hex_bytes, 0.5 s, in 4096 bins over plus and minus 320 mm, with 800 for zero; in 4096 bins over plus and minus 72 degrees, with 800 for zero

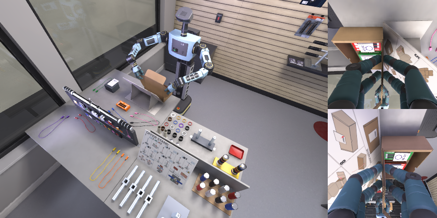R -213 951 1164, 44 83 -34, 59 1 81, 0, tips 19 -5 131, 19 9 131, -19 8 130, -19 -6 131. L 58 950 967, -46 83 32, -59 -2 -81, 0, tips 19 8 131, 19 -8 132, -19 -8 132, -19 8 131. Base. Camera 1930, 2 79 62, 100 -3 0

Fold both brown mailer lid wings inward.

7D98A1818A0A7F7B01FFF8008008008008008008008008008008008007D775E81B5F6810502FEF8007D47E98008407D88008417DC8007C27DC800800800
